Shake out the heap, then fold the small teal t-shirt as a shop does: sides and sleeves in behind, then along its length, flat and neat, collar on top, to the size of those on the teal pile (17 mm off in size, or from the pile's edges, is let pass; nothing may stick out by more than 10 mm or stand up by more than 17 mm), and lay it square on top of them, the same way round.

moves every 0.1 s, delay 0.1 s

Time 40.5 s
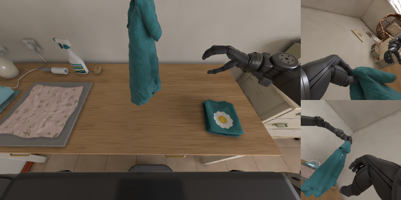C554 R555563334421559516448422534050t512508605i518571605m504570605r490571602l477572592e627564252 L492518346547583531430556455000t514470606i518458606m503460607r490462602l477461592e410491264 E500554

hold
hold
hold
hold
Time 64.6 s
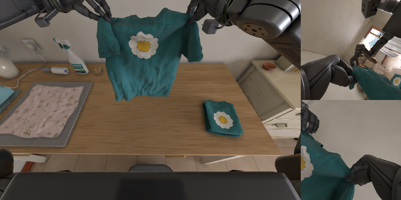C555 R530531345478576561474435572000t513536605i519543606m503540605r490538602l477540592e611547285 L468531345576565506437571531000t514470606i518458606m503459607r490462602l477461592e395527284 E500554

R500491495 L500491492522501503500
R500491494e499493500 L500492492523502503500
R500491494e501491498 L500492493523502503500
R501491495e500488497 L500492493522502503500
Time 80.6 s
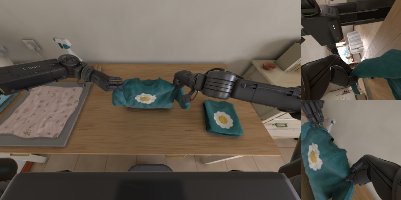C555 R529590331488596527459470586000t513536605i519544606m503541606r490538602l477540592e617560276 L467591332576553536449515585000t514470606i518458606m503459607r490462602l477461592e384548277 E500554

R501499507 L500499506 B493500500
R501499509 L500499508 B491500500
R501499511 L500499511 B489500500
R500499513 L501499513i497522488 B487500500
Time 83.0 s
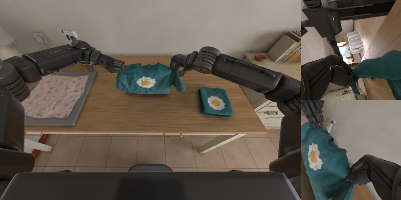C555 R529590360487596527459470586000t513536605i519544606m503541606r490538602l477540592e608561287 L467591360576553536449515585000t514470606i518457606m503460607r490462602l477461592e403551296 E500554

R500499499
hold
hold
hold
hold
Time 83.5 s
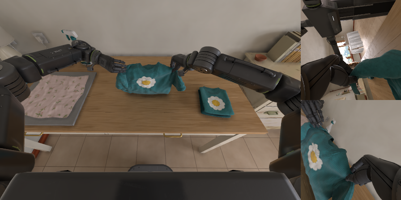C555 R529590360488596527459470586000t513536605i519544606m503541606r490538602l477540592e608561287 L467591360576553536449515585000t514470606i518458606m503460607r490462602l477461592e403551296 E500554

hold
R500503493 L500503493501502500500
R500507486 L500507487502504500500
R500512479500501500500 L499512480503507500500
R500515474 L499515475503509500500
R500518471500501500500 L499518471504510500500
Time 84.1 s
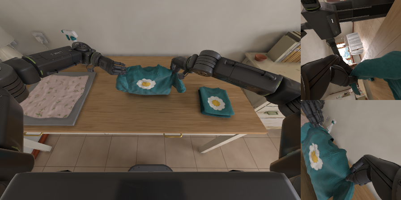C555 R529592357487596527459470586000t513536605i519544606m503541606r490538602l477540592e610562285 L467592357577553535451514586000t514470606i518457606m503460607r490462602l477461592e401552295 E500554

R500520468500501500500 L499520468504511500500
R499522465500502500500 L498521466505512500500
R499522463 L498522464505513500500
R499522464 L498523464505513501500
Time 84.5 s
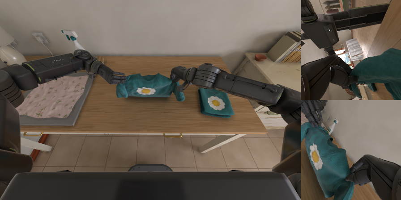C555 R529599347488595527460470587000t513536605i519544606m503541606r490538602l477540592e612566281 L466599347581551527463509593000t514470606i518457606m503460607r490462602l477461592e398554292 E500554

R500522465499501500500 L499522465505512501500
R500521467499501500500e505509489 L499520468504511500500
R500519469e504508490 L499518471504510500500e496503496
R499516474500501500500e503507492 L499516475503509500500
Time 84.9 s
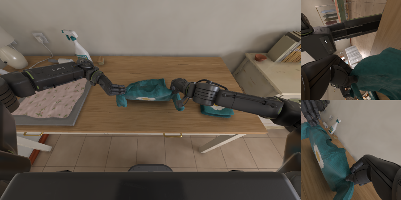C555 R529607335488595527462470587000t513536605i519544606m503541606r490538602l477540592e615570276 L466607335584550519476503597000t514470606i518457606m503460607r490462602l477461592e394556289 E500554

R500513479500501500500 L499513479503508500500
R500508486 L500508486
hold
hold
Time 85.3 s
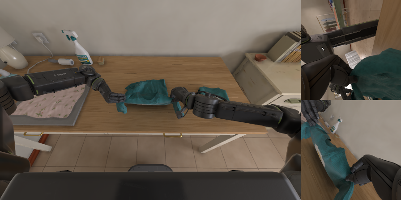C555 R529611328489595527463470588000t513536605i519544606m503541606r490538602l477540592e616572274 L466612328586549513485500599000t514470606i518457606m503460607r490462602l477461592e393557288 E500554

L500500499
hold
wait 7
R500502496 L500502496500500502500
R500506493 L500505493
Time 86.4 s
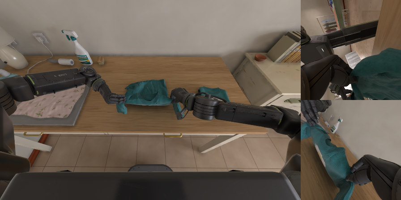C555 R529612327489596527463470588000t513536605i519544606m503541606r490538602l477540592e616572274 L466612328586549512486500599000t514470606i518457606m503460607r490462602l477461592e393557288 E500554

R500510490 L500509490500499503500
R500512489 L500511489500499504500
R500514488 L500514487501499505500
R500516486 L500515486501499505500
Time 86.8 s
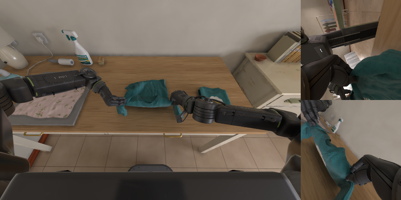C555 R529614325489596527463470588000t513536605i519544606m503541606r490538602l477540592e616574272 L466615325585552513485500599000t514470606i518457606m503459607r490462602l477461592e392557287 E500554

R500517485500499500500 L500517484501499505500
R500518484 L500517483500499506500
R500519483 L500519482500499507500
R500520482 L500520482500498507500
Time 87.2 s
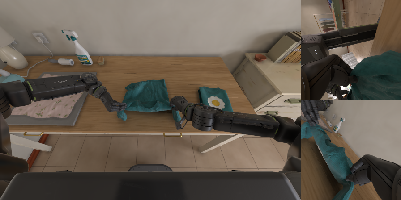C555 R529620321488596527462470588000t513536605i519544606m503541606r490538602l477540592e616577270 L466620321581557514484498599000t514470606i518457606m503460607r490462602l477461592e391558285 E500554

R500521481 L500521481501498507500
R500522480500499500500 L500521481501498507500
R500523480 L500521480501499507500
R501522480 L500521480501499507500
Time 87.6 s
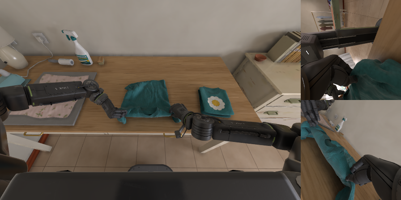C555 R529627315488596527462470588000t513536605i519544606m503541606r490538602l477540592e616580267 L466628315576563516482496598000t514469606i518457606m503460607r490462602l477461592e389559283 E500554

R501522481e500508492 L500521480502499507500
R501522481 L500520481502499507500
R500521482 L501519481503499507500
R500520482 L501519482503499506500
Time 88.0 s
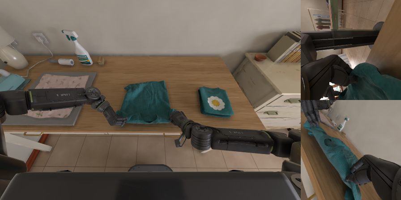C554 R529635309488595527461470587000t513536605i519544606m503541606r490538602l477540592e616584263 L465635309571568518481493598000t514469606i518457606m503460607r490462602l477461592e389560282 E500554

R500518483 L500518483503499506500
R500517484 L500516484502500506500
R500516485 L500515485502500505500
R500514487 L501513487502500505500
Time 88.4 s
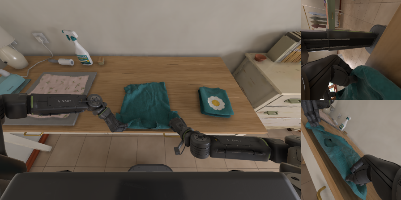C554 R529641304488596527461470587000t513536605i519544606m503541606r490538602l477540592e616587260 L465641304566572521481489597000t514470606i518457606m503460607r490462602l477461592e388560282 E500554

R500512488 L500512488502500504500
R500510490 L500509490501500504500e500505499
L500506494e499505498
R500503496 Le500504499
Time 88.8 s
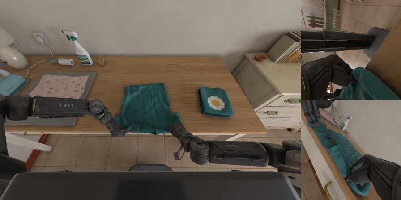C554 R529645300488596527461470587000t513536605i519544606m503541606r490538602l477540592e615589258 L466646300562575523482486597000t514470606i518457606m503460607r490462602l477461592e389561282 E500554

hold
hold
hold
hold
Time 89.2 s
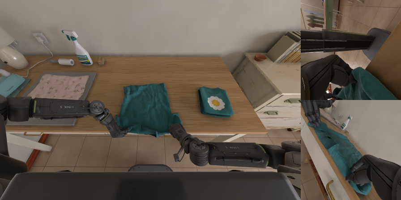C554 R529647299488596527461470587000t513536605i519544606m503541606r490538602l477540592e615590258 L466647299561576523482486597000t514470606i518457606m503460607r490462602l477461592e389562282 E500554

hold
R500500500
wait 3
R500500499502500500500 L500500498504500500500
R500500498504500500500 L500500497508500500500
R500500498506500500500 L499501496512500500500
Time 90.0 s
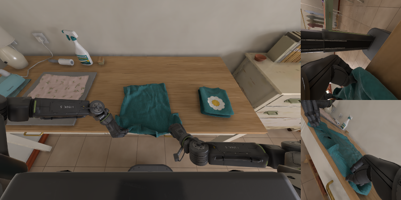C554 R529647299488595527461470587000t513536605i519544606m503541606r490538602l477540592e615590258 L466647299561576523482485597000t514470606i518457606m503460607r490462602l477461592e388562282 E500554

R501500497507500500500 L499501496515500500500e491502487
R501501497509500500500 L499501496517499500500e489504483
R501501496510500500500 L500501496519499500500e487505480
R500501496511500500500 L500500496521500500500e488506479
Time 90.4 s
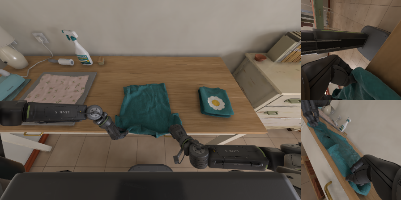C554 R529647299488593535461464585000t513536605i519544606m503541606r490538602l477540592e615591256 L465647299561572535482470594000t514470606i518457606m503460607r490462602l477461592e385562278 E500554

R500501496512500500500 L500501495522500500500e489507479
R500501496512500500500 L500501495523500500500
R500501495512500500500 L500502495523500500500
R501502496512500500500 L500502495523500500500
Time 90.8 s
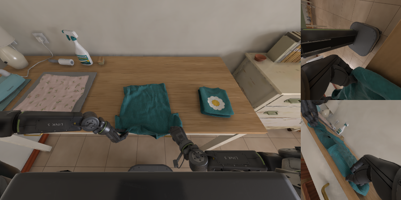C554 R529647298488588546461453579000t513536605i519544606m503541606r490538602l477540592e614593254 L465648298560561551482448583000t514469606i518457606m503460607r490462602l477461592e382564271 E500554

R501502496512500500500 L500501496523500500500
R501502496512500500500 L500501496523500500500
R500501496512500500500e495507498 L500501496522500500500
R500501496511500500500 L499501497520500500500
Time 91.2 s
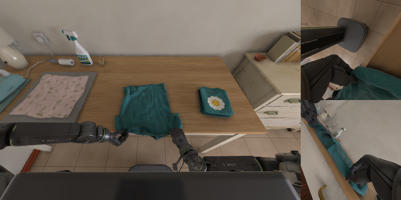C554 R529647298488582557461444573000t513536605i519544606m503541606r490538602l477540592e613596251 L465648297560548564482431570000t514469606i518457606m503460607r490462602l477461592e379568264 E500554

R500501497509500500500 L500501497518500500500e496518473
R500501497508500500500 L501501498516500499500e497522468
R500501497506500500500 L500501498513500500500
R500500498504500500500 L498501498509500501500
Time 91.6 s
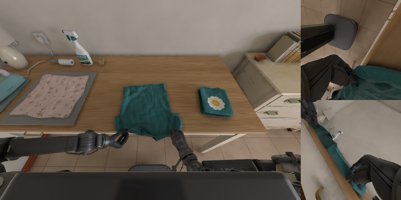C554 R529648297488574567461435565000t513536605i519544606m503541606r490538602l477540592e612598251 L466648297561531573481416551000t514469606i518457606m503460606r490462602l477461592e378574255 E500554

hold
hold
hold
hold
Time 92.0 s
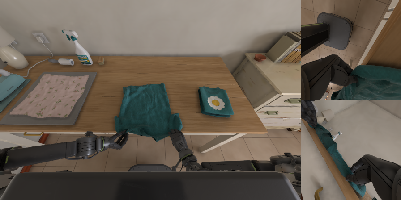C554 R529648297488571569461433563000t513536605i519544606m503541606r490538602l477540592e611598251 L465648297561526575482412545000t514469606i518457606m503460606r490462602l477461592e378578250 E500554

hold
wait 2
Rt504532481i497480490m501492495r499503501l499502500 Lt503465481i498519491m501509494r500498500l499498500
Rt502513493i498495497m500504498r499507501l498508501 Lt500484492i499504497m500495499r499490501l497490501
Rt500488500i499513500m499516500r499520501l498521501 Lt498507499i500487500m500486499r499477502l498479501
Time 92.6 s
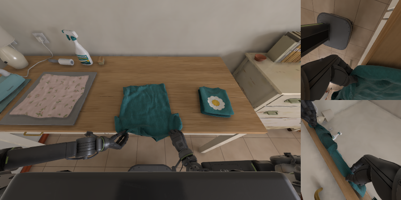C554 R529648297488571569461433563000t513536605i519544606m504541606r490538602l477540592e611598251 L465648297561526575482412545000t514469606i518457606m503460606r490461602l477460592e378578249 E500554

Rt499478500i499517500m499519500r500519500l500522500 Lt498517500i500482500m500479500r499479500l500479500
Rt499476500i499517499m499514500l501514499 Lt499520500i500481499m501483499r501486499l502488499
Rt499487500i500510499m499509500r501509499l501507499 Lt500512500i500489499m501489500r501494498l501493499
Rt500496500i500503499l501503499 Lt500503500i500497500m500496500l501496499
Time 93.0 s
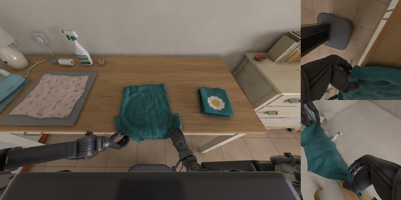C554 R529648297488571569461433563032t513516604i517562606m504560605r489559602l476563592e611598251 L465648297561526575482412544033t512484605i518438605m503439605r489438603l476438592e378578249 E500554

Rm500502500 Ll501497500
Rt500501500r500501500 Lt500499500i500501500
hold
hold
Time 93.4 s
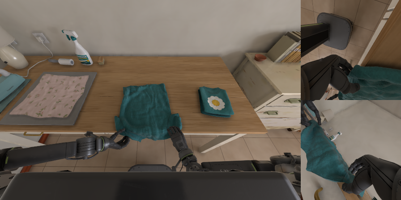C554 R529648297488571569461433563036t513515604i517564605m503563605r490564602l477565592e611598251 L465648297561526575482412544035t513485605i518437605m503437605r489436602l477434592e378578249 E500554

hold
hold
hold
R502497495 L496497496
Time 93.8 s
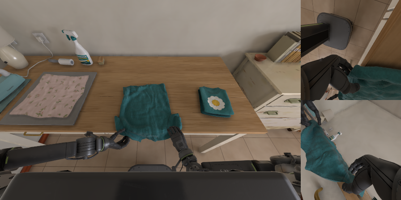C554 R529648297488571569461433563035t512515604i517564605m503563605r489564602l477565592e611598251 L465648297561526575482412544035t513485605i518437605m503437605r489436602l477434592e378578249 E500554

R503494490 L492495492
R505491484 L487492487
R505490481e507495484 L485491485
R505490482e506496483 L485491485
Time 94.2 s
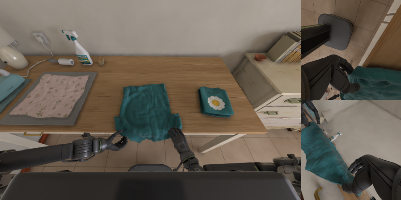C554 R530646294488571569461433563035t512515604i517564605m503563605r489564602l477565592e613597249 L462646294560526575482412544035t513485605i518437605m503437605r489436602l477434592e376576247 E500554

R504491484e505496486 L487491487
R503494490
L496497496
hold
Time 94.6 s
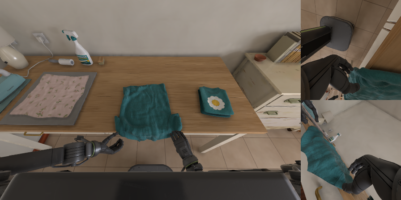C554 R531643289488571569461433563035t512515604i517564605m503563605r489564602l477565592e615596245 L458644291561526575482412545035t513485605i518437605m503437605r489436602l477434592e374570242 E500554

hold
hold
hold
hold
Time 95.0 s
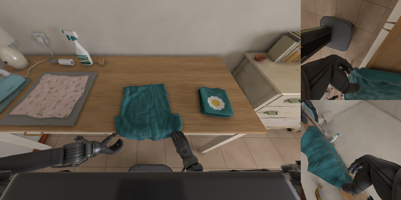C554 R531643289488571569461433563035t512515604i517564605m503563605r489564602l477565592e615596245 L458644291561526575482412544035t513485605i518437605m503437605r489436602l477434592e374570241 E500554

hold
hold
hold
L500499499
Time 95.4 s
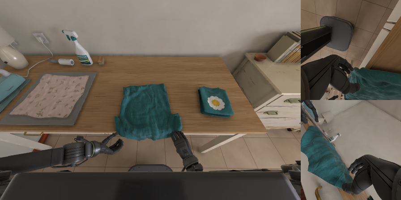C554 R531643289488571569461433563035t512515604i517564605m503563605r489564602l477565592e615596245 L458644291561526575482412544035t513485605i518437605m503437605r489436602l477434592e374570241 E500554

hold
hold
hold
hold
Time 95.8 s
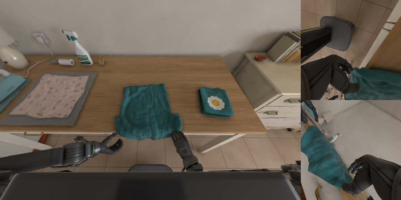C554 R531643289488571569461433563035t512515604i517564605m503563605r489564602l477565592e615596245 L458644290561526575482412544035t513485605i518437605m503437605r489436602l477434592e374570241 E500554

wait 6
R501498499499499500500 L498498500499499499500
R502496499498497500500 L497495501497498499500
R503495499496496499500 L495493502495497499500
R504494500495495499500 L494491502494497499500
R504493501495494499500 L493491503493497499500
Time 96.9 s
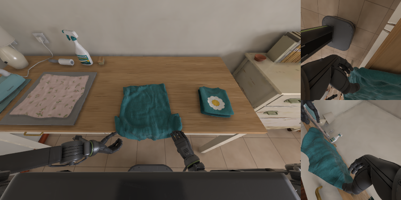C554 R532642289486573567459435563035t512515604i517564605m503563605r489564602l477565592e616594245 L457642291559528576480414547035t513485605i518437605m503437605r489436602l477434592e374568241 E500554

R505493501494493499500 L493490504493496499500
R504492501494493498500 L492490504492496499500
R504492501493492498500 L493489505492495498500
R504491502493492498500 L492488505491495498500
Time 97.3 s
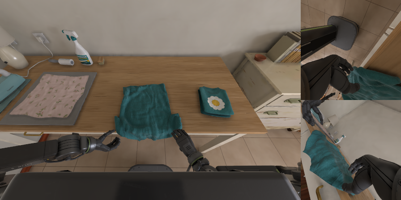C554 R533640289483578560453440564035t512515604i517564605m503563605r489564602l477565592e620588245 L454640292556534575477419554035t513485605i518437605m503437605r489436602l477434592e373564242 E500554

R504491502492492499500 L493487506490495498500
R504491503492491498500 L494486507490495498500
R503491503491491498500 L495486508490494498500
R503490504491490498500 L496487508491492497500
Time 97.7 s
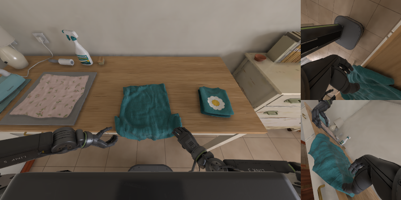C554 R534638290479583551445447565035t512515604i517564605m503563605r489564602l477565592e623581246 L452636295553541575472426561035t513485605i518437605m503437605r489436602l477434592e372560241 E500554

R502490505491490498500 L497486509492490497500
R502490507490493498500 L497487510493489497500
R501490510490496497500 L497486511493489498500
R499490517490500497500 L497486512493488498500
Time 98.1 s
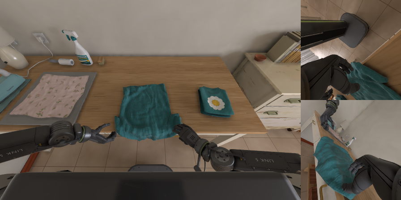C554 R535635292477589539438456564035t512515604i517564605m503563605r489564602l477565592e626574247 L450631298546547576462433564035t513485605i518437605m503437605r489436602l477434592e372558241 E500554

R498490526490503496500 L497486513492488497500
R497490536489505495500 L497485514492488497500
R497489544489506495500 L498486514492488497500
R496489550488506495500e488498541 L498486515492488498500
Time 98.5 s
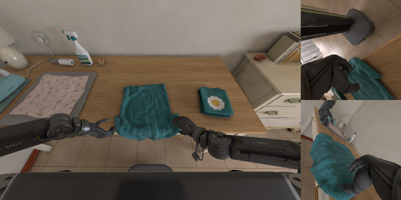C554 R534632301483594529438467571035t512515604i517564605m503563605r489564602l477565592e625572252 L449627303537553577452440564035t513485605i518437605m503437605r489436602l477434592e372558242 E500554

R496490553489506495500e485496544 L498486516492488498500
R496491555489506495500e482494546 L498486517493488497500
R496493555489506495500 L498486517493487497500
R495494552490507496500 L498486518493488497500
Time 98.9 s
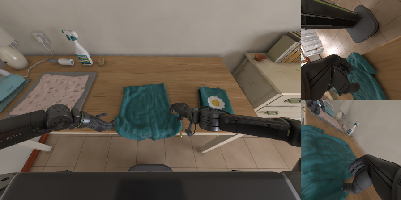C554 R533629318490598517441480578035t512515604i517564605m503563605r489564602l477565592e621571265 L448623308527559576441448562035t513485605i518437605m503437605r489436602l477434592e372558244 E500554

R494495548491508496500 L499487518492488497500
R494497544494510497500 L499487519493488497500
R494498541496512498500 L500488518493488498500
R493499539497513499500 L500488519493489498500
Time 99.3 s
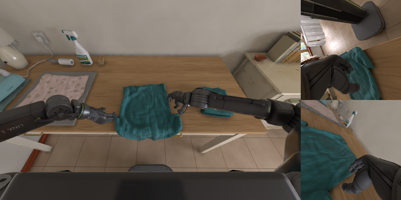C554 R531628335495600508448491585035t512515604i517564605m503563605r489564602l477565592e614570278 L447619314519565574431455557035t513485605i518437605m503437605r489436602l477434592e373560247 E500554

R492499537498513499500e476502526 L500489518493490498500
R491500535498513499500 L500489519493490498500
R491500534498512499500 L500490518494490498500
R491500532498512499500 L500491518494491498500
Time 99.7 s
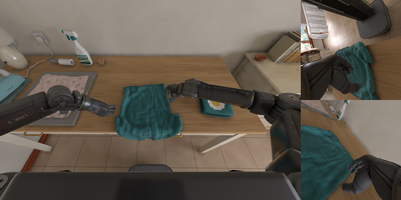C554 R529628346497600505460494591035t512515604i517564605m503563605r489564602l477565592e606571287 L447616320512570570425461553035t513485605i518437605m503437605r489436602l477434592e374563251 E500554

R491500531499511499500 L500491516495491498500
R491500529499510499500 L500491516495492498500
R491500527499510499500 L501492515495492498500
R492500524499509500500 L501493514496493499500
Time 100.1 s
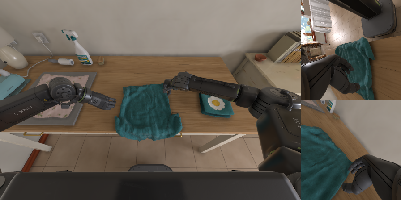C555 R526628358499600502473497596035t512515604i517564605m503563605r489564602l477565592e598572293 L447613326506575566418466546035t513485605i518437605m503437605r489436602l477434592e376566256 E500554

R492500522499508500500 L501494513496493499500
R493501520499507499500 L501494512497494499500
R493501517499506499500 L501495510497495499500
L501496507
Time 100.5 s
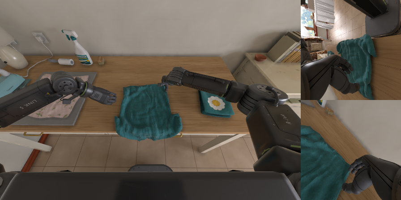C555 R523629365500600501482499598035t512515604i517564605m503563605r489564602l477565592e590573298 L447611331503578563414470541035t513485605i518437605m503437605r489436602l477434592e378568260 E500554

hold
R500499500501501500500 L501498500500499500500
hold
R501499499
